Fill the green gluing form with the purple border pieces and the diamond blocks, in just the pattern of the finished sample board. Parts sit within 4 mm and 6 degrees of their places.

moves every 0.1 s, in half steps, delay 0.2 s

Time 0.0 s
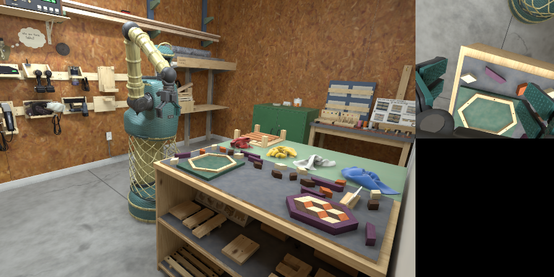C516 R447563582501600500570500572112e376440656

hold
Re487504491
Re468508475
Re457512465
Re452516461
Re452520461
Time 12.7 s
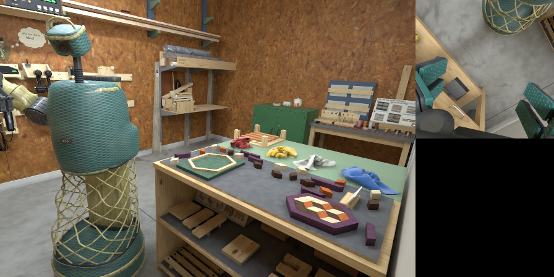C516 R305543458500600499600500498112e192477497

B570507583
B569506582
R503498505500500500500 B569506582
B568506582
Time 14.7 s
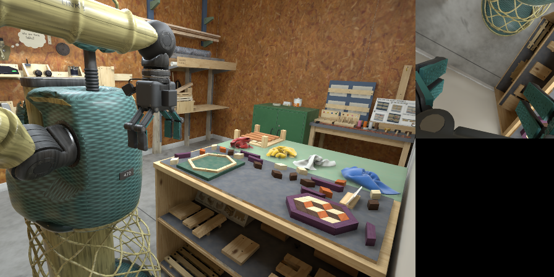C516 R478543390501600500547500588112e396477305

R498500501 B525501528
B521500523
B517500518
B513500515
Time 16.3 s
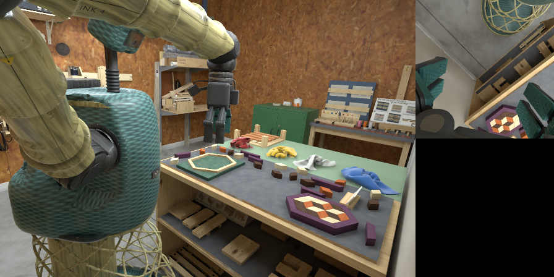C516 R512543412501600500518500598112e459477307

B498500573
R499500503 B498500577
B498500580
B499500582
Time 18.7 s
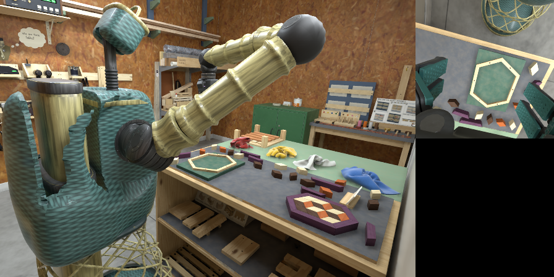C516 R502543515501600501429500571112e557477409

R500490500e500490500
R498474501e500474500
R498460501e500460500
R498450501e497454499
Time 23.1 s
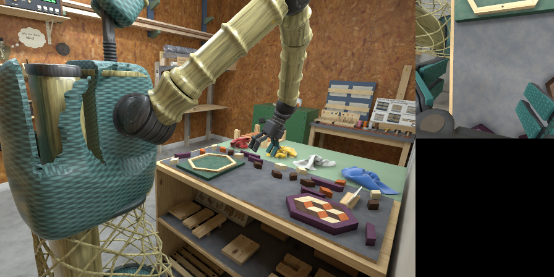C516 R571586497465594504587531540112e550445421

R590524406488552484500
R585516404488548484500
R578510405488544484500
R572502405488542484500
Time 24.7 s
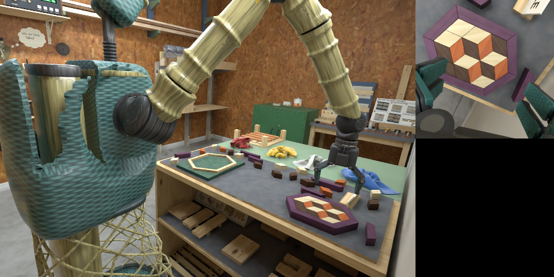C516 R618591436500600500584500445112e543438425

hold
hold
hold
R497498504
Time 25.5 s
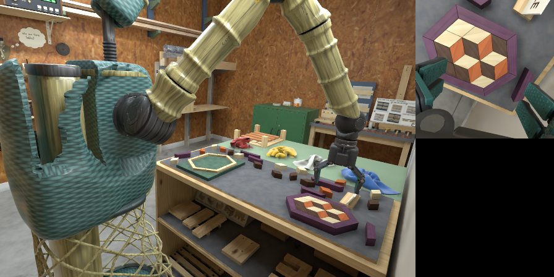C516 R617591436500600500584500445112e543438425

R519494484500500500460
R538496464500500500460e515516471
R556500446500500500460e525526459
R571510435500500500472e536538454
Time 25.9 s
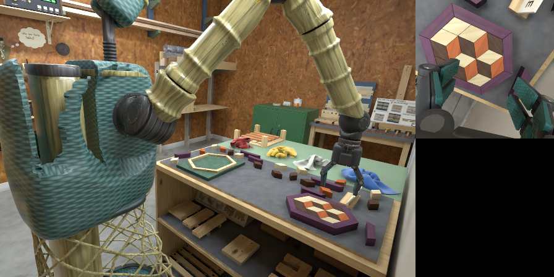C516 R622590432500600500584500445071e545440422

R574522433e544548457
R561540446e546552467
R542554462
R521556479
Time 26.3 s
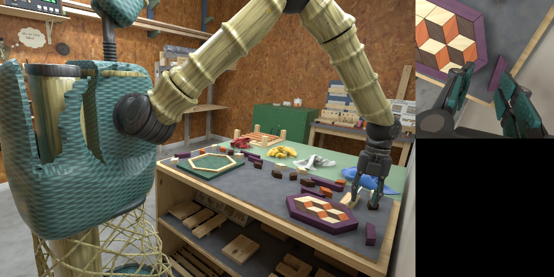C516 R637595419499600500584501445043e553450413

R507548492
R502534499
R498518501
R498506501
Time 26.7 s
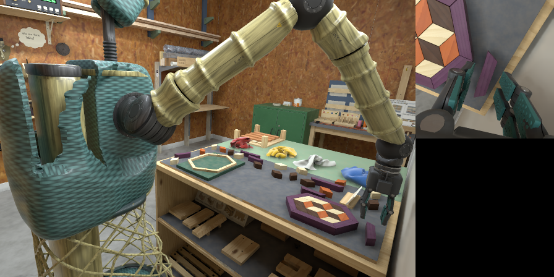C516 R640606415499600500584500445043e560457412

hold
hold
R498512496
R496526491500500500492
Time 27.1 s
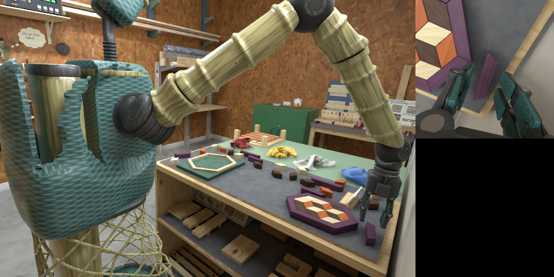C516 R640607415500600500584500445043e560458412

R496538487e513522485
R497538488
R497528495
R498514501
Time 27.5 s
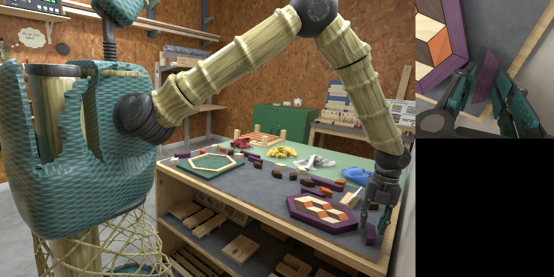C516 R639614413499600500584500445035e563462410

R496504502
hold
hold
R500498500500500500480
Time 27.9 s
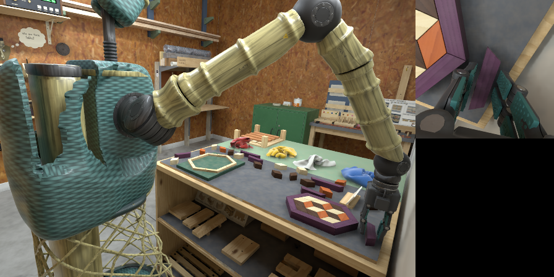C516 R639616413500600500584500445035e564463410

hold
hold
hold
R498496501
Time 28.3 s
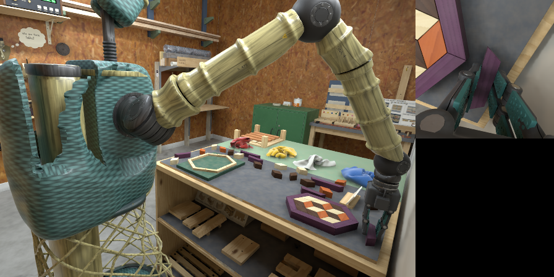C516 R639616412500600500584500445023e564464410

R498478501
R498456501500500500490
R496442502
R496440502e473466495
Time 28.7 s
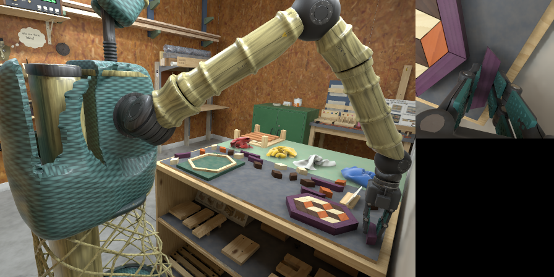C516 R639612412499600500584500445023e562461410

R498460501
hold
R501502502
R500502500
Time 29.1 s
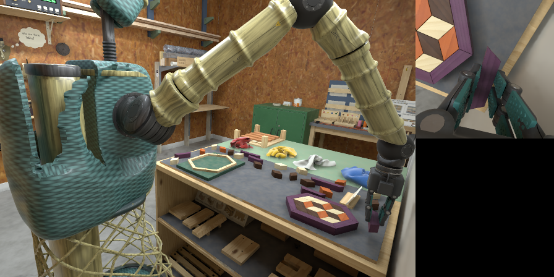C516 R639604413500600500584500445023e558456409

hold
R496488502
R494484505499498498500
R486478513499496498500
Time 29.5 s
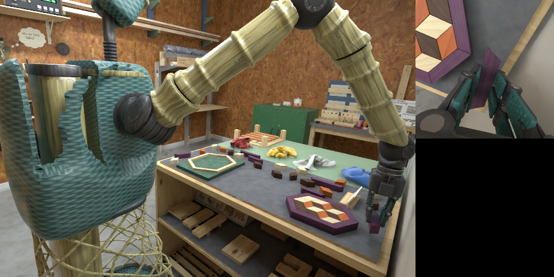C516 R639604412499600500584501445023e558456410

R476474520500494500500
R462476532500490500500
R449482542500486500500e475470512
R438490555500482500500e472468516
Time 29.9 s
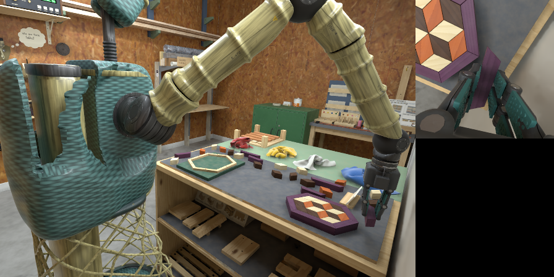C516 R634599417500600500586500450023e554451412

R427496564501478502500e473468522
R418496573501472502500e470466530
R411496578500468500500e468466531
R408498580500464500500e468468531
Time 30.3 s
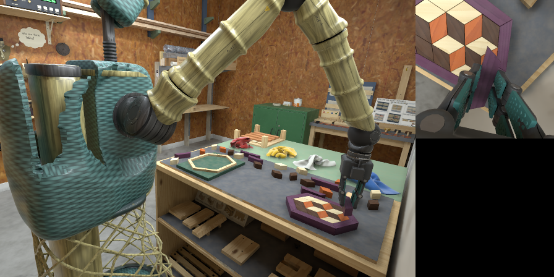C516 R619598430500600500594500465023e548443417

R406498581499462503500e472472534
R408500582501460502500e474474533
R410500581501458502500e474476535
R408498580501458502500e473478535
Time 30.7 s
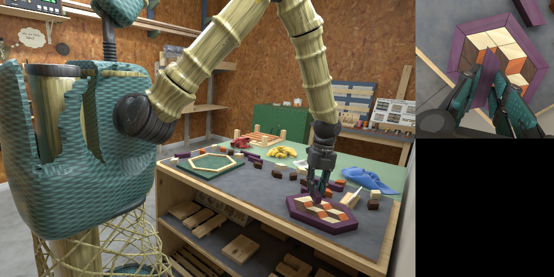C516 R597598450500600500600499497023e541437426

R408498580501456502500e474480537
R408500582501454502500e475482541
R410500581501454502500e477486544
R410500581501456502500e475486545
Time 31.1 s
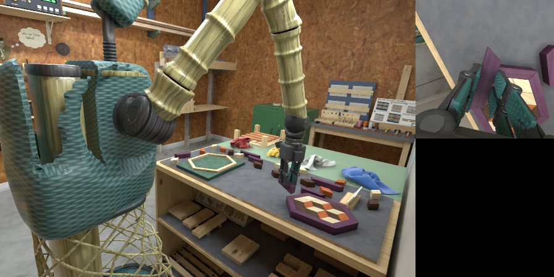C516 R577598468500600499595500530023e535432436

R409498579501456502500e474488548
R409498579501454502500e473490551
R408500582501454502500e474492552
R409500584503456501500e473494555
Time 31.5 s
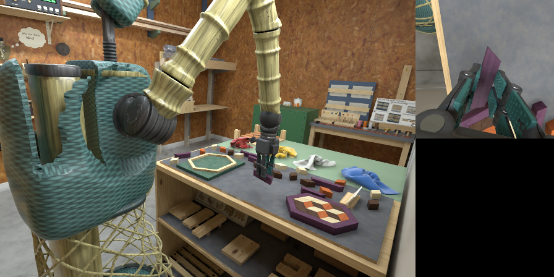C516 R558598485500600499580500560023e528429449

R411500583503458501500e471494556
R410500581501460502500e469498555
R408500582501460502500e467500556
R409498584501462502500e467500556
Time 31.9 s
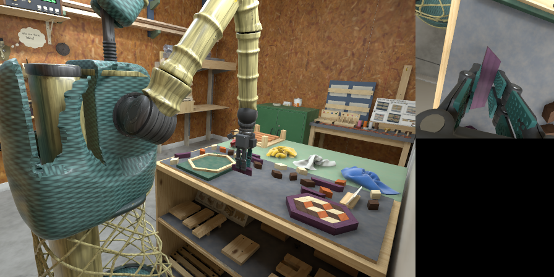C516 R540598501500600499561500580023e520428463

R409498584501464502500e467502556
R408500585501468502500e465506557
R409502584503470501500e464508555
R417504578503476501500
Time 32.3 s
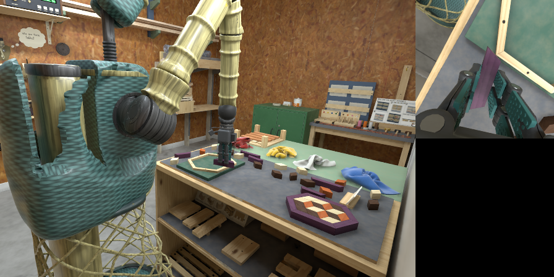C516 R518598521501600499534501594023e511428477

R429508565502482504500
R453512545502488504500
R475514526501492502500
R491508513
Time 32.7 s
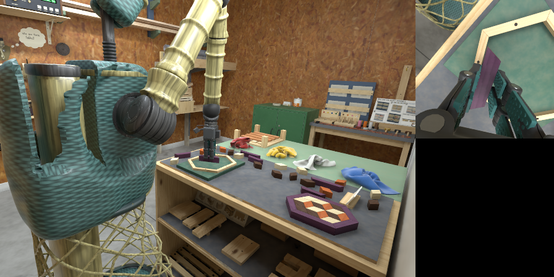C516 R505600532500600499523501597023e504430488

hold
hold
hold
hold
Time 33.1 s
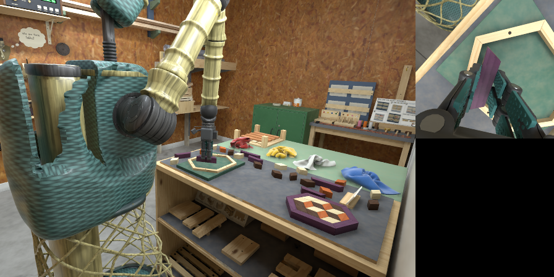C516 R504601534500600500521500598023e504431490

R501508497
R503516496
R501524497
R500528500
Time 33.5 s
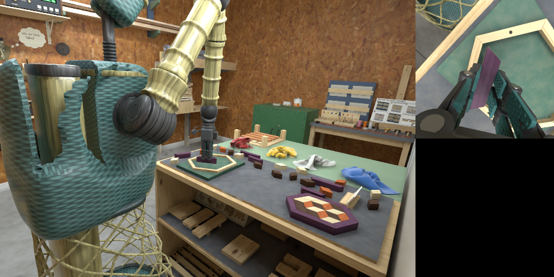C516 R505603533500600500521500598023e504432492

R500532500
R500532500
R500522496502500499500
R498510492
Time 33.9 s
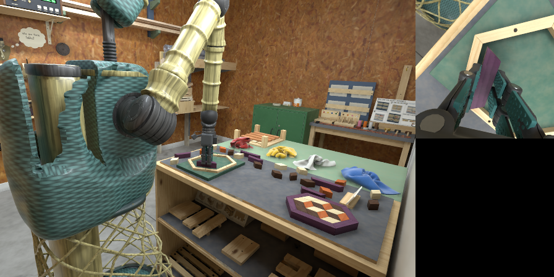C516 R505610533500600499521501598023e503436499

R497502490
R498502492500500500515
R500502496500500500509
R500502500
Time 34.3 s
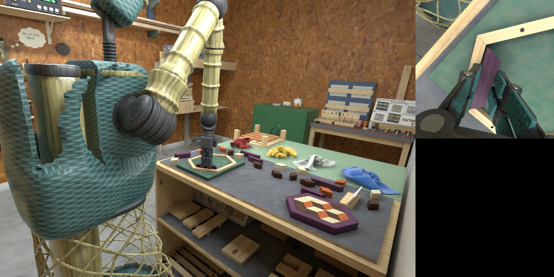C516 R504611531500600500521500598034e502437500

R500500500
R500498500
R500484500
R500474500e509482469
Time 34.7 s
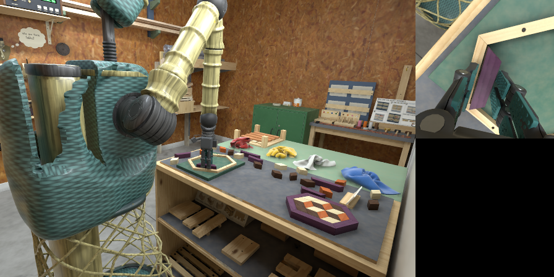C516 R504611531500600500521500598032e502437500

R499480498
hold
R498500501
hold
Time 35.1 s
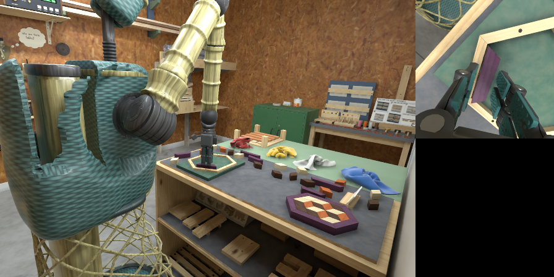C516 R505608531500600501521499598032e503434496

hold
hold
R502500499
R501500497
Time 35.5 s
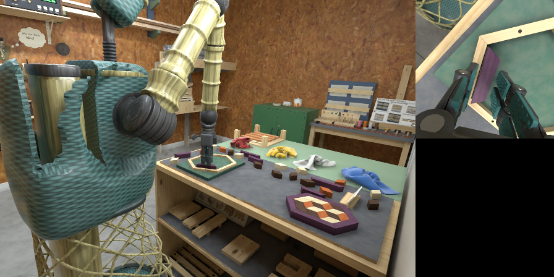C516 R504607531500600501521499598032e503434496

hold
hold
hold
R506492499498498501500
R518482496498492501511
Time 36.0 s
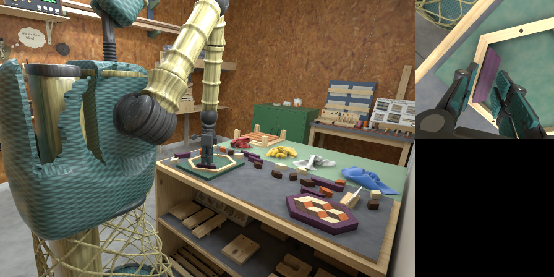C516 R505608531500600501521500598032e503434496

R548480490500484500500
R576484483500474500500
R600490481500462500500
R612496479500454500500e611522413
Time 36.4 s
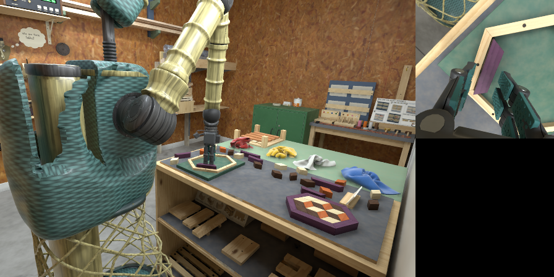C516 R512604529500600500512500599043e513433486

R617498475500448500500
R618498474500444500500
R615500476500440500500e602546393
R613500477499436498500e595554392
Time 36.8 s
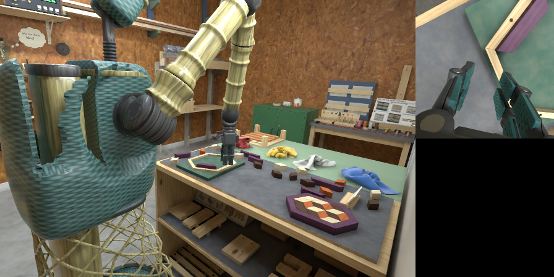C516 R539603523499600500472499596043e538440465

R613498477499434498500e585558395
R613498477499432498500e574562400
R611498477500432500500e565564404
R609498478500430500500e556566413
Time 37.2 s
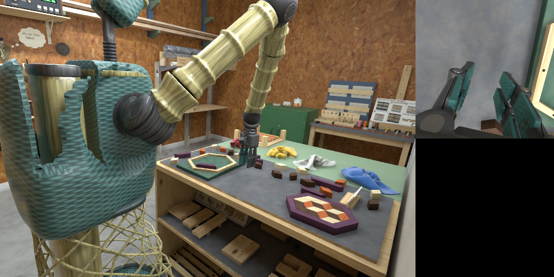C516 R560604518499600500434500575043e557453441

R609498478499430498500e547566422
R609500478502430499500
R610498480500430500500
R612498479500432500500
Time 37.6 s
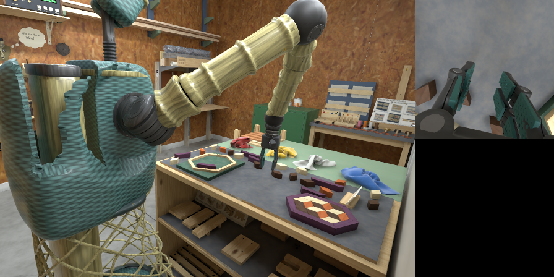C516 R584604513499600500405499533043e568468422

R610498480501434497500e528558457
R609498478501436497500e525556464
R611498477500438500500e522552476
R614498478500440500500e520550486
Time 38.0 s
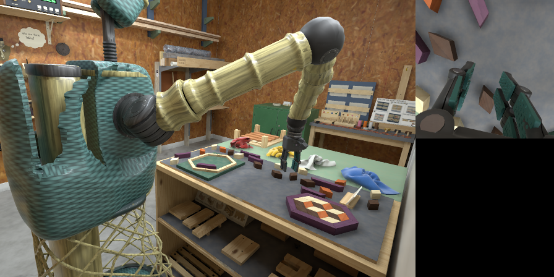C516 R609604508499600500402499482043e575481413

R615498480502444499500e520548495
R614500478501450497500e517544503
R604504481501460497500e517542512
R588510484501468497500
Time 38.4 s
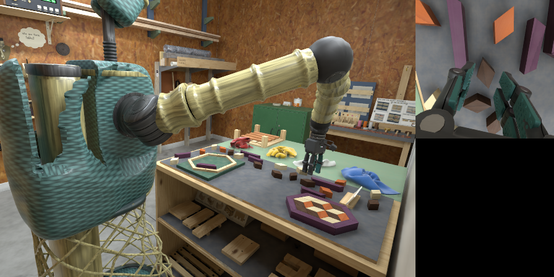C516 R634604502499600500418499442043e579492411

R558514492501478497500
R530516497501488497500
R510508502
hold
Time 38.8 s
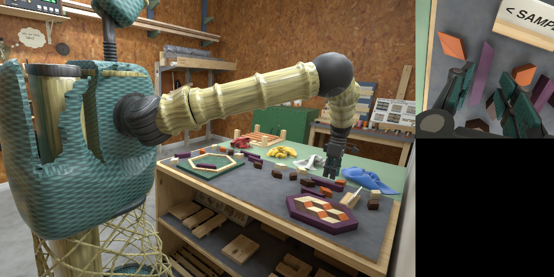C516 R650607498499600500432499426043e582499414

R498498505500500500500
hold
hold
hold
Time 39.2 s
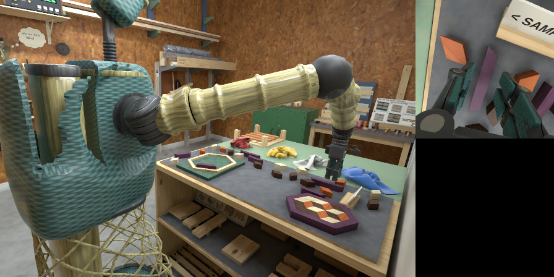C516 R651607499500600500433500426043e582499415

hold
R496496502
R496496500
hold
hold
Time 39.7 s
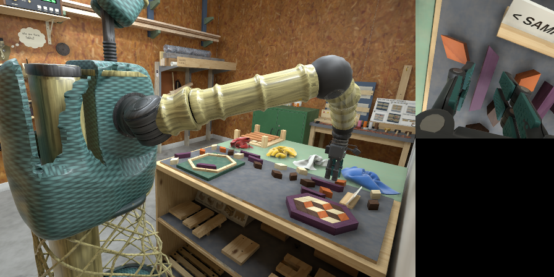C516 R651607499500600500433500426043e582499415

hold
R491512509
R480526514500500500492
R478536515
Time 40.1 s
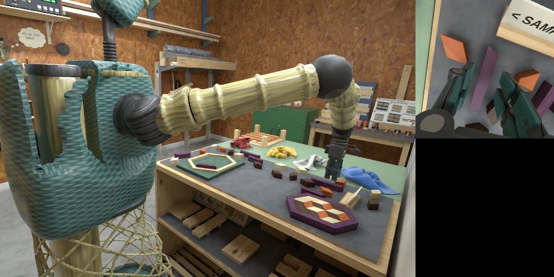C516 R650608499500600500433500426043e582499415

R486536511
R492528506
R496516502
hold
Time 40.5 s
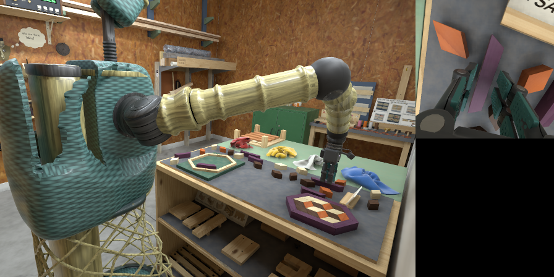C516 R647615502500600500433500426035e583501418

R498500501
R497498504500500500480
hold
R499498498
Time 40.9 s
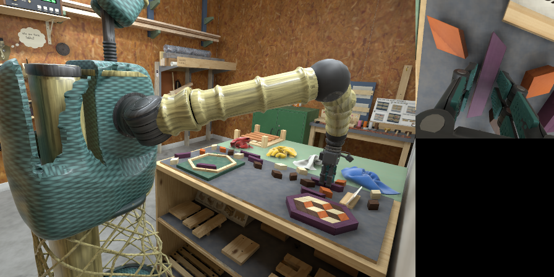C516 R647616502500600500433500426034e583501418

hold
R500496500
R498476501e497494490
R498454501e494486483
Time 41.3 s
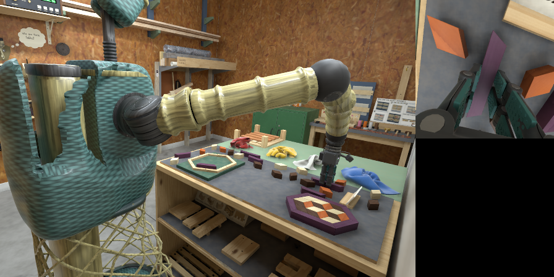C516 R647616502499600500433500426023e583501418

R497440499
R498440501
R499462503
R499484503
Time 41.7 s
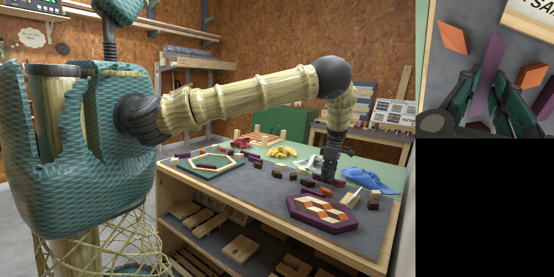C516 R647606502500600500433500426023e581497415

R500498500
hold
hold
hold
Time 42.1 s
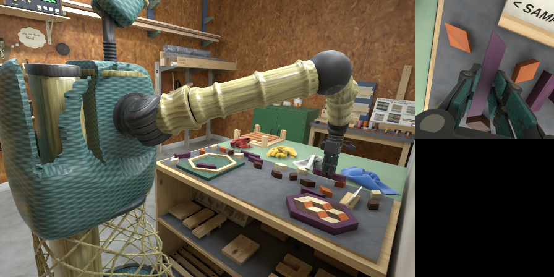C516 R647604502499600500433500426023e581496415

hold
R499500503
hold
hold
hold
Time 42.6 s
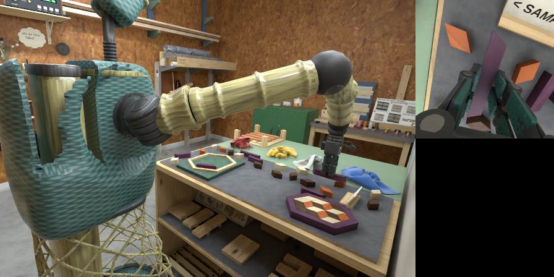C516 R647604502499600500433500426023e581496415

R490486503499504498500
R481478507499506498500
R454474515500510500500
R425478525500518500500e489472490
